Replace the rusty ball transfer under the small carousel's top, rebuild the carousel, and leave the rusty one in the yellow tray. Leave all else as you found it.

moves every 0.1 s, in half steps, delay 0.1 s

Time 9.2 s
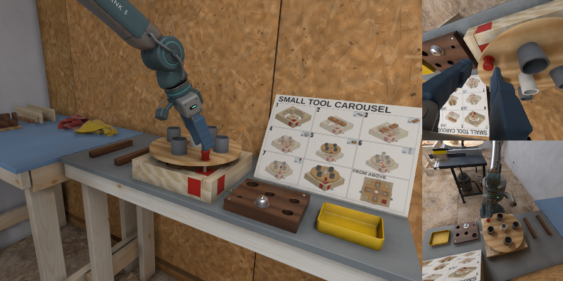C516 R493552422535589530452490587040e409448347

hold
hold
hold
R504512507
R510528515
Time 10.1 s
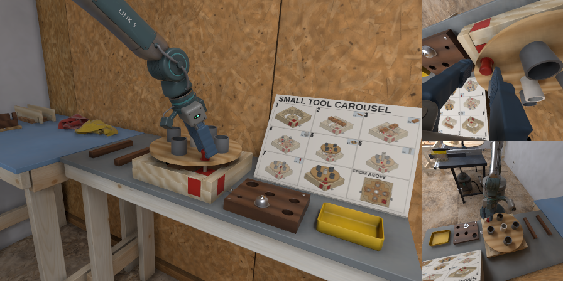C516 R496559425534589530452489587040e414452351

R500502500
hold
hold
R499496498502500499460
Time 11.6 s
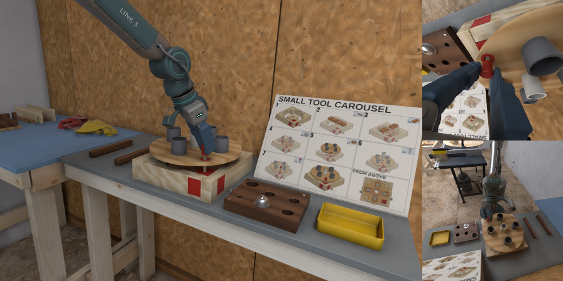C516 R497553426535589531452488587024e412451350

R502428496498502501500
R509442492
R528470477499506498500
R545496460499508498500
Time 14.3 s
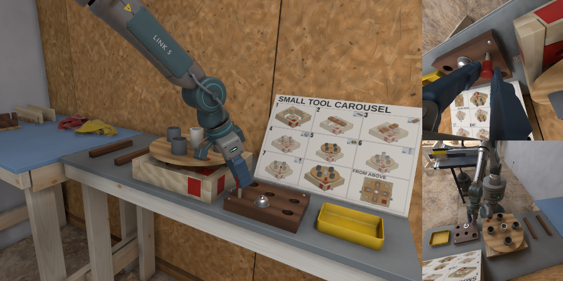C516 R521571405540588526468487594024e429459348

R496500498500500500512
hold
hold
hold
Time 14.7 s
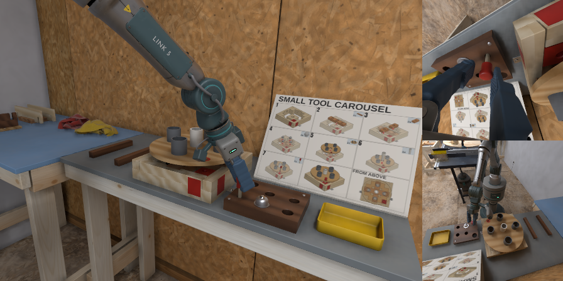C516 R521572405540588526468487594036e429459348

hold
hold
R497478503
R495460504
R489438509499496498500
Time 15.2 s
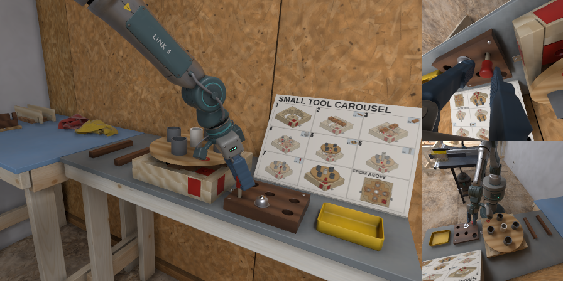C516 R521568406540588526468487594036e427458347

R483430517499492498521
R465426537497484497500
R444434555496478498500
R430442569495474497500
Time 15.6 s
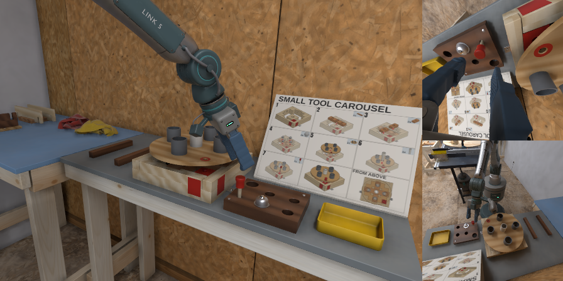C516 R514554413539588528459489590057e420453346

R425450576495472497500
R422460578495472497500
R422464581495470497500
R421470584495470497500
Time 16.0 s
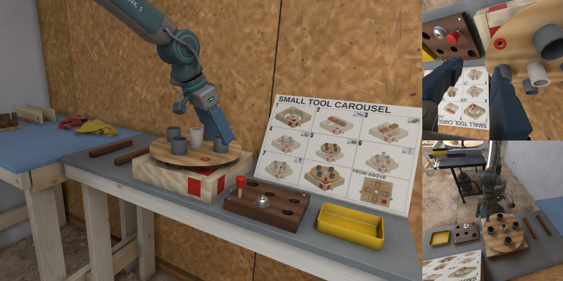C516 R499546429536588532441494581057e412450349

R421476584495472497500
R426486583496474498500
R433492579497476497500
R450502565499480498500
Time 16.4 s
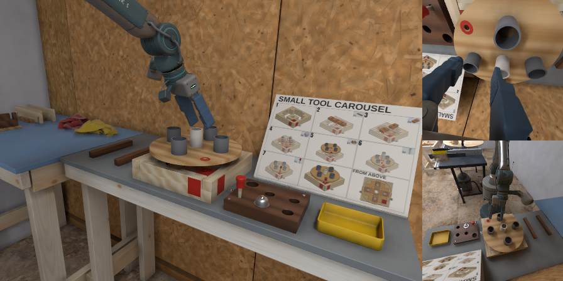C516 R486543444532588534429498570057e408450354

R467510548499486498500
R485512526
R495508512500496500500
hold
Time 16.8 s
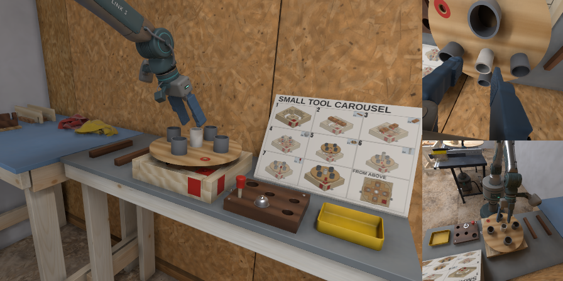C516 R481545453530589536423500564057e407453359

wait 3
R499498498
hold
hold
R504514502
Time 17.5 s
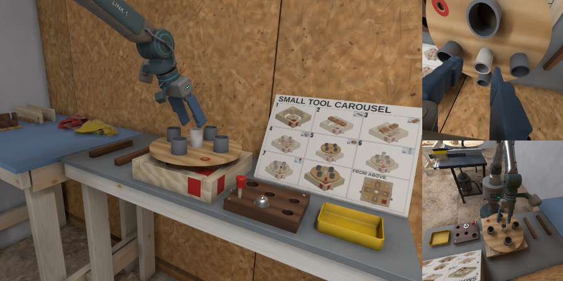C516 R481545453530588536423500563057e408453359

R508532506
R513544513
R514546517
R516542516
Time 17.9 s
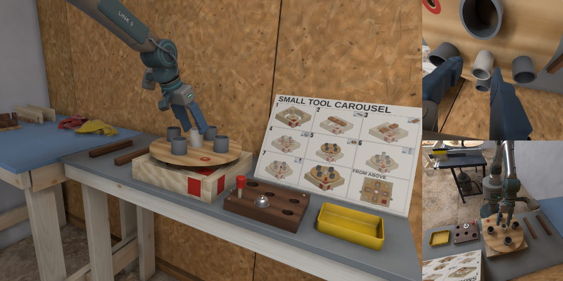C516 R483553456529589536423500563057e411457364

R513538513
R509524508
R505512503
hold
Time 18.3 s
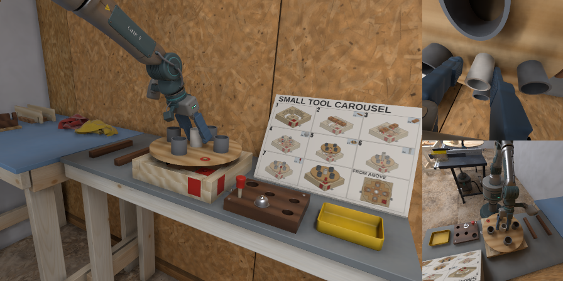C516 R486559458530589536423500563057e414460367

hold
R499498498502500499460
R499498498502500499460
R499498498500500500460
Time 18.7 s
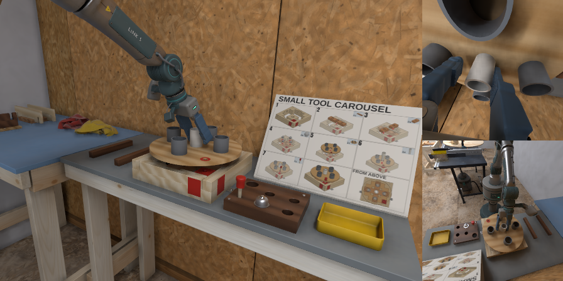C516 R486560458530588536423500563056e414461367

R499496498500500500460
R499498498501500502490
R499498498501500502490
R499498498500500500490
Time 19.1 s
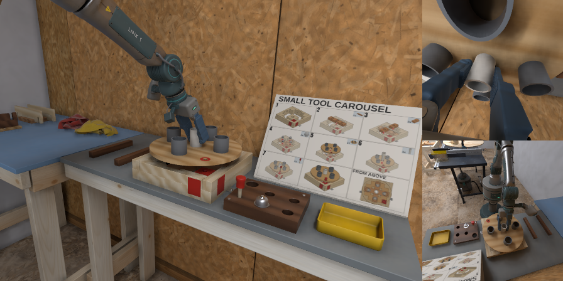C516 R486560458529588537423499563040e414461367

hold
hold
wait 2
R499478498
R499458498
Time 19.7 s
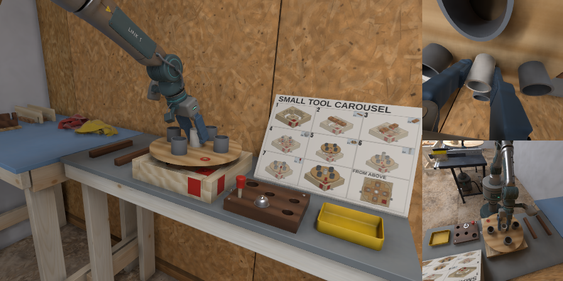C516 R486560458530588536423500563040e414461367

R499434498
R499424498
R499416498
R500416497500502500500
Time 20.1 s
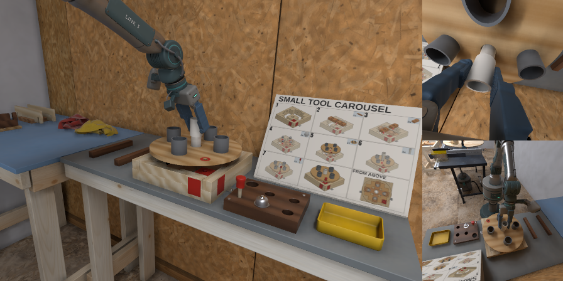C516 R486549458530588537423500563040e412458364

R508418494500504500500
R520420486500504500500
R542424470500506500500
R565430453500510500500
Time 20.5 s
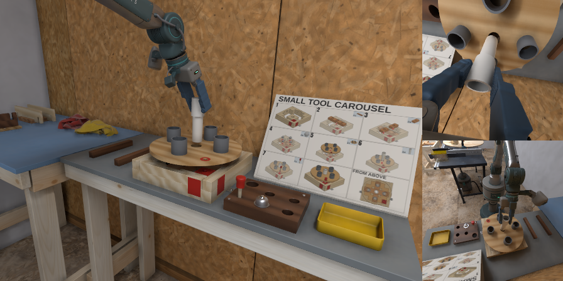C516 R487533457530588536424500565040e410455361

R581446441500512500500
R590462436499512498500
R591480434500514497500
R591498434500514497500
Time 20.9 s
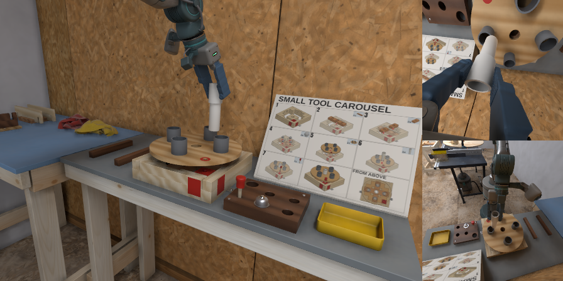C516 R505521444533588533429499571040e417456356

R587522435500514500500
R582544439500514500500
R568566451499512498500
R552582459499512498500
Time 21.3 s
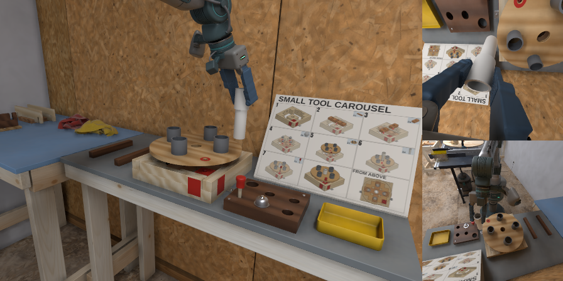C516 R521526433535589531436499577040e424459354

R534592472500512497500
R520592481500510497500
R508576491499508498500
R502554496
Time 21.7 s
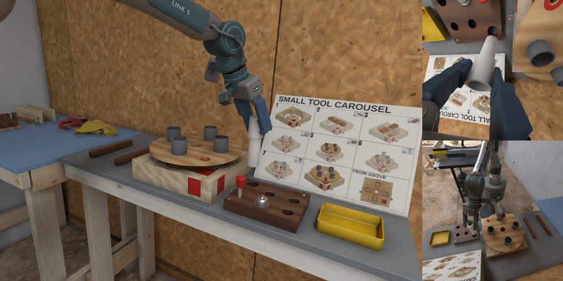C516 R530544427538588528442499581040e430464355

R496530498500502500500
R496514498
hold
hold
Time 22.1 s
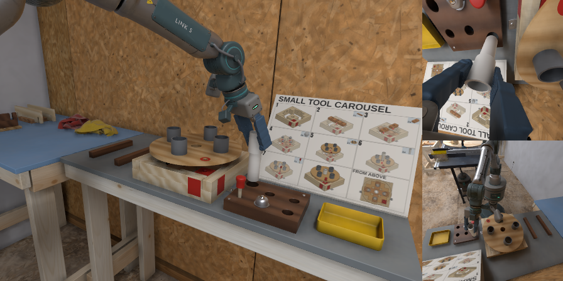C516 R531553426538588527444500583040e432466356

R497496500
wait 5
R494496499
hold
hold
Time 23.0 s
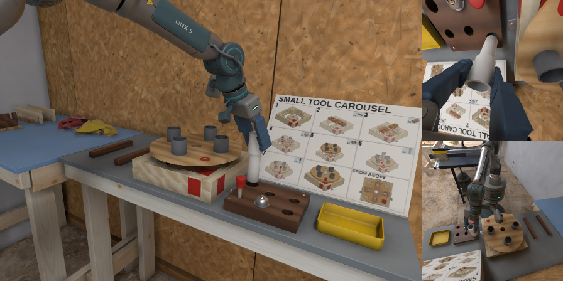C516 R530553426538588526444500583040e432466356

hold
R496506501500502497500
R496516501
R494522502499500498500
R497524500
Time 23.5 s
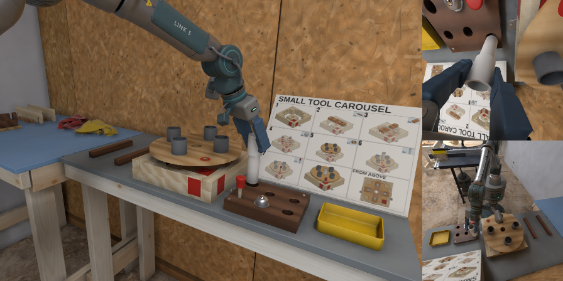C516 R530555426540588526445500583040e432466357

R497530500
R497534500
R496526498
R496512498
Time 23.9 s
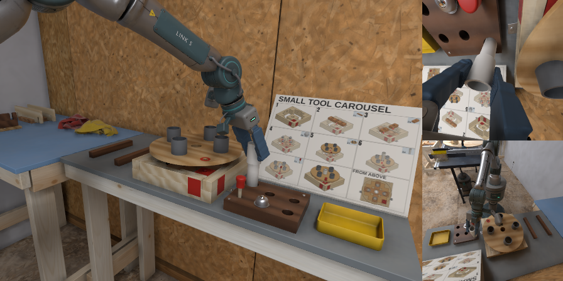C516 R530562427539588526444501583040e433468358

R496502498
hold
hold
hold
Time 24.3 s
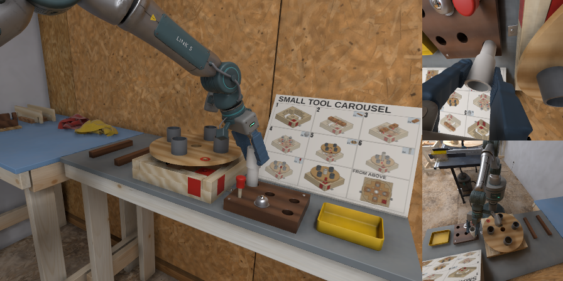C516 R530564426540588526444501583040e434469358

R497498500500500500513
hold
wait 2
R497496500
hold
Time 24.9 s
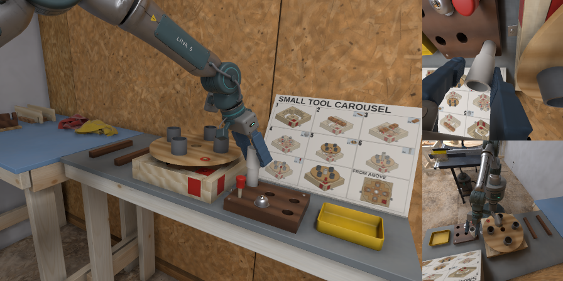C516 R530564427539588526444501583053e434469358

hold
hold
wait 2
R496478501
R494458502
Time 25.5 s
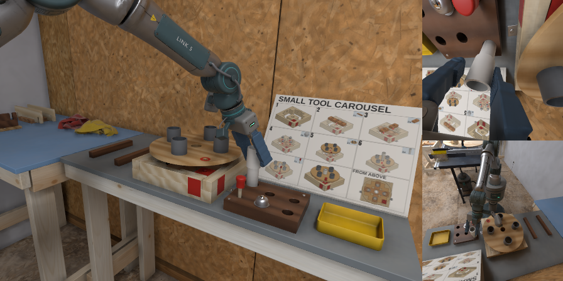C516 R530564427539588526444501583053e434469358

R494436502
R494428502
R481434508500494500500
R460450515500488500510
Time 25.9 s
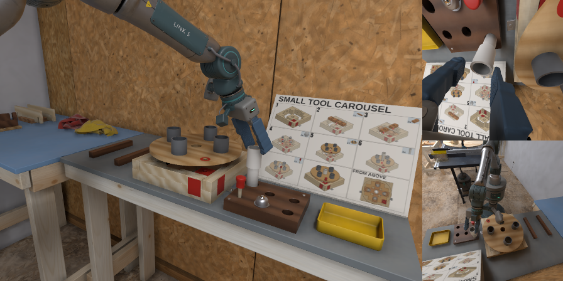C516 R529551427539588526444501583053e430464356

R429466528500478500500
R407476538500472500500
R397486545500468500500
R401496544500470503500
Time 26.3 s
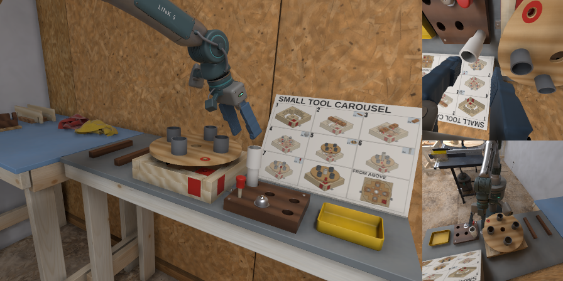C516 R517546433536588531433501575063e424459355

R421506537500476503500
R446512529500484503500
R471514519500490500500
R488510510
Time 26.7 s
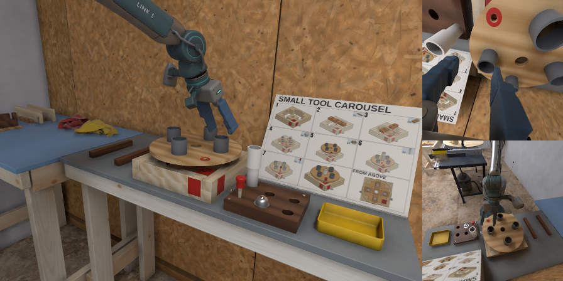C516 R501547441529588536422501562063e417456356

R497502503501498502500
hold
hold
hold
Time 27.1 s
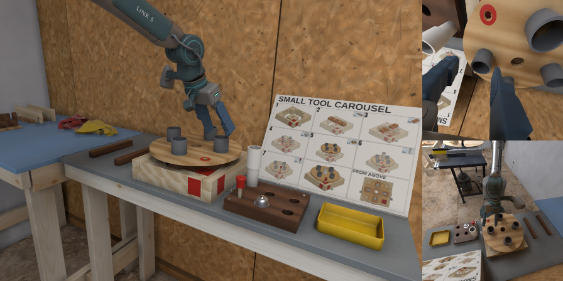C516 R500548442528588538420500560063e418456356

R497498500
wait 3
R504510505
R507526512499500498500
R511538517
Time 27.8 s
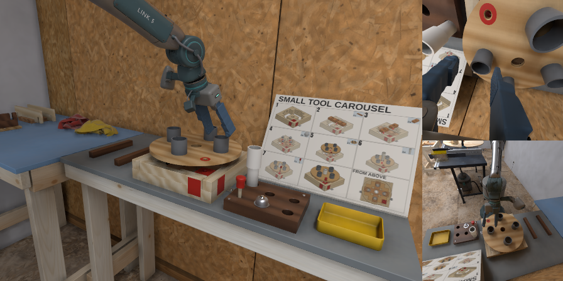C516 R501551443528588537420500560063e419458358

R511540517
R512538514
R510532512
R508520506
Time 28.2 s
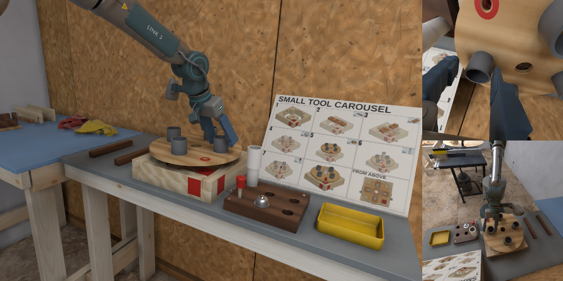C516 R504559447528589537420500560063e423463362

R504510502
hold
hold
R497498500500500500460
R499498498500500500460
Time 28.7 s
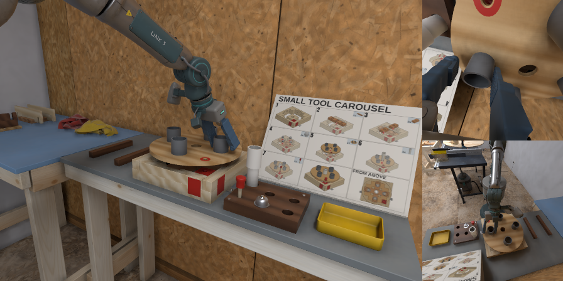C516 R505561447528588537420500560063e424464363

R499498498500500500460
R499496498500500500460
R497498500500498500490
R497496500499498498490
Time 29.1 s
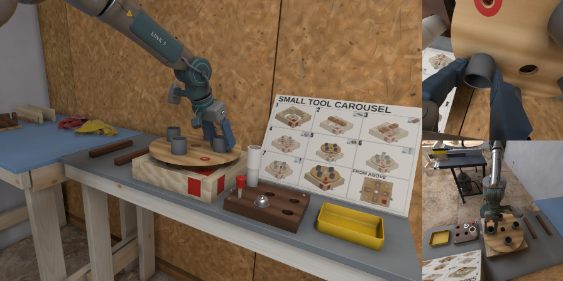C516 R505561447528588537420499560047e424464363

R497496497499500498490
hold
hold
hold
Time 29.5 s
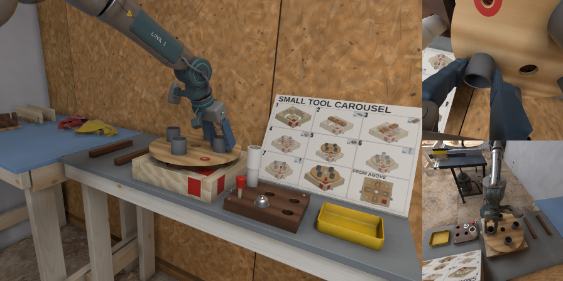C516 R505561447528588538420499560047e424464363

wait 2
R497480500
R493464504499498498500
R474450516500496500500
R454446526503494503500
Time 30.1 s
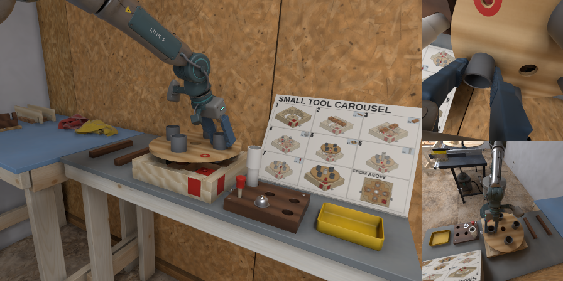C516 R504557448529589536420502559047e423463362

R430458541503492503500
R413472552501490502500
R404486559501490502500
R402492561501488502500
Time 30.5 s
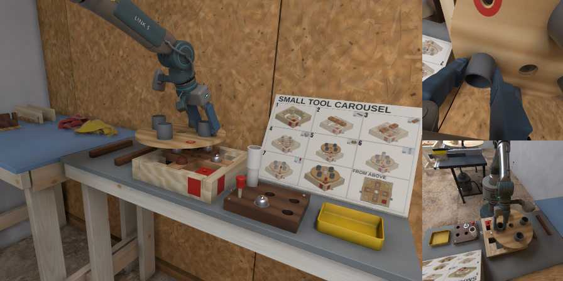C516 R490551457527589538416502555047e416460363

R402498558503488503500
R404504557503488503500
R404508557501488504500
R405512558500486503500
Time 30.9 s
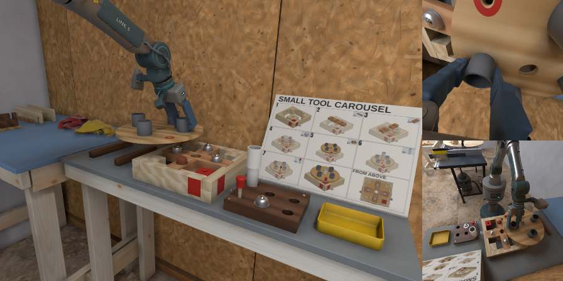C516 R471552469524588541412502548047e408459368

R405516558500486503500
R406522555503488503500
R407528554503488503500
R410534552503488503500
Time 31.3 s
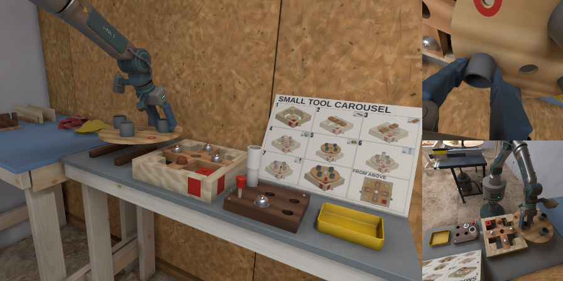C516 R449558483520588542408502539047e401462376

R416542549501488504500
R427552543501490504500
R446556529500490503500
R467552517
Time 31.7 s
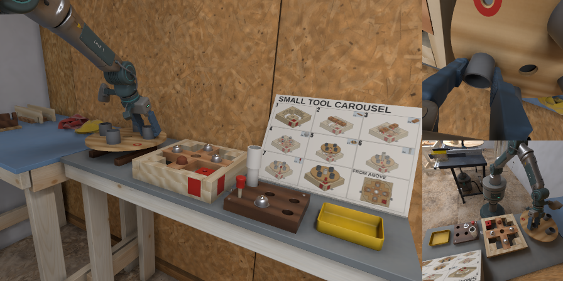C516 R434569493517589543405502532047e396468384

R485538504501496504500
R496524498
R499512496
R499506496
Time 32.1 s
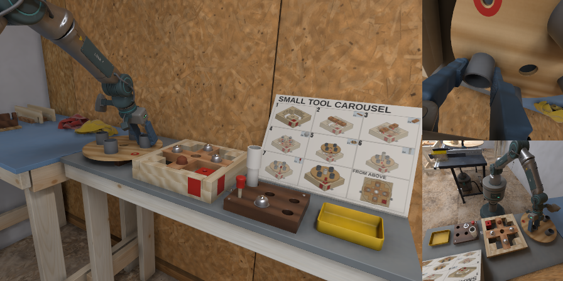C516 R433576494515589544405501531047e397471387

hold
R502500496
hold
hold
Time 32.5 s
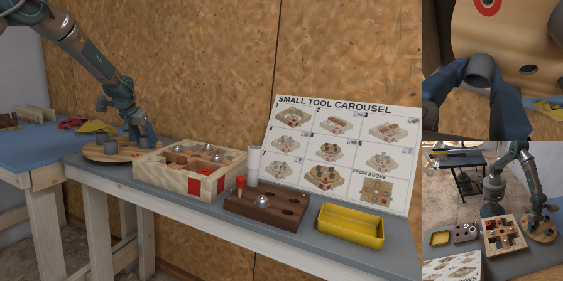C516 R432577494514588545405499531047e397471387

R500494497500500500500
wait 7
R500496497500500500512
hold
hold
hold
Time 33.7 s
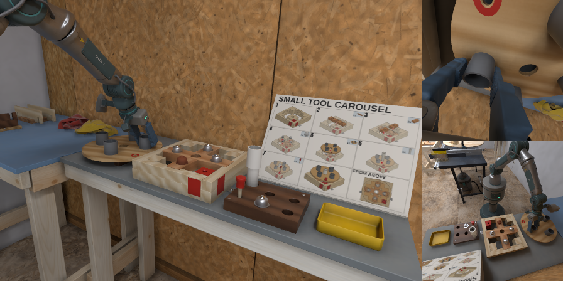C516 R432576494514588545405499530059e397471387

hold
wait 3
R503498495499500498500
R503498495499500496500
R503498495
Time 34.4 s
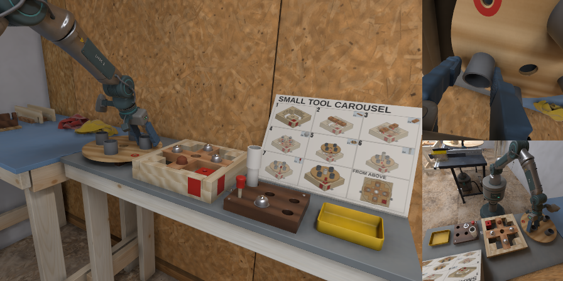C516 R433577494514589544405500530059e397471387

hold
hold
R502494496
R500482497
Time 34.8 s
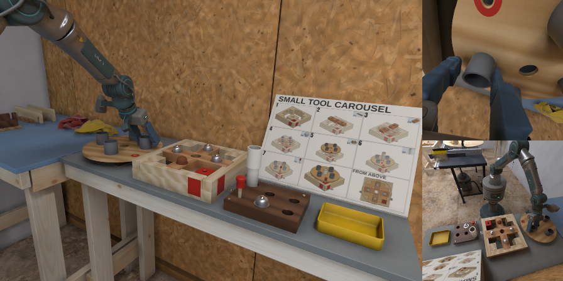C516 R433577494515589544405501530059e397471387

R499464498
R499440498500502500500
R502424493501504502500
R517424470503510503500
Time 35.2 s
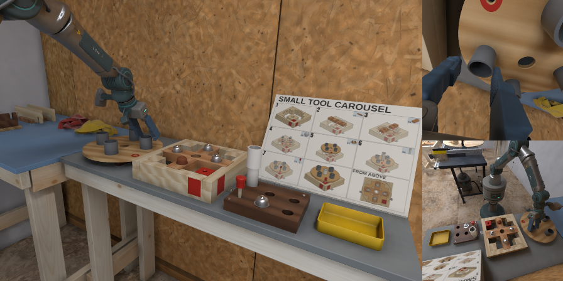C516 R433569494516589544405501531059e396469385

R533434446503518503483
R550450422504524505500
R558460410504526505500
R566470401502528506500
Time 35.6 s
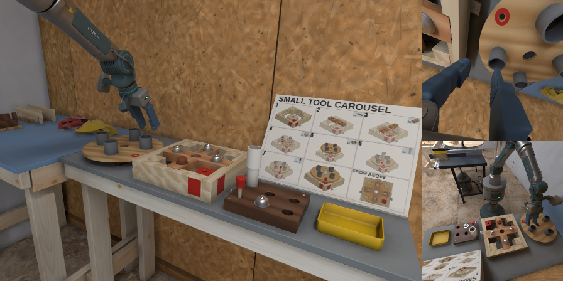C516 R440557482519588544410498543042e396460375

R567478400502530506500
R567486400505532506500
R569490401504532505500
R570496400502532506500
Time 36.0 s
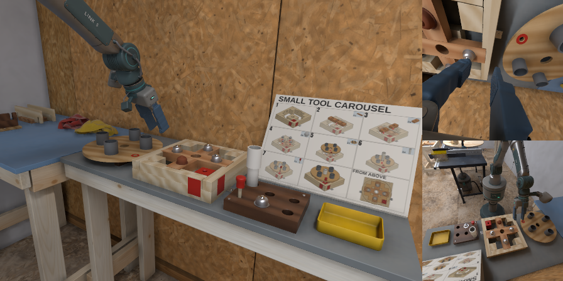C516 R453553462524587542421492561042e398452362

R571504404502532506500
R572512409504530505500
R568520420503526503500
R556528443501520502500
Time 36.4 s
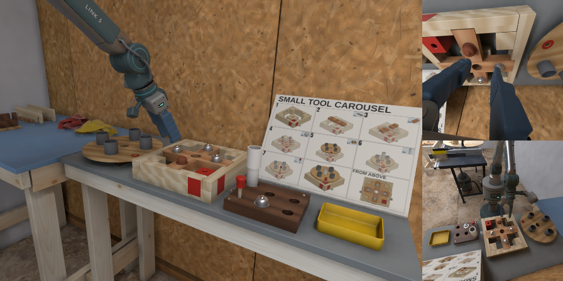C516 R468555443529587539437487576042e401448353

R541530468501514502500
R524524488
R510512497500504500500
R500504500
